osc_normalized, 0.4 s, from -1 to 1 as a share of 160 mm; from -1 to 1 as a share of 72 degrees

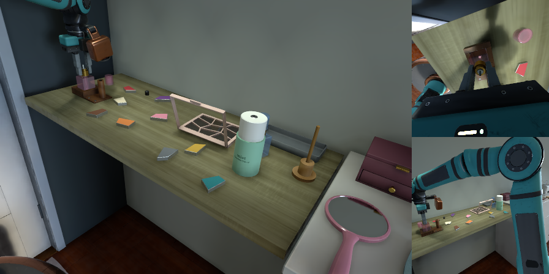R 583 387 85, 0 0 -100, 100 8 0, 25. Camera 176 -579 409, 64 58 -50, 70 -71 7

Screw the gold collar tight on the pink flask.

[-0.001, 0.001, -0.003, -0.002, 0.000, -0.444, 0.23]
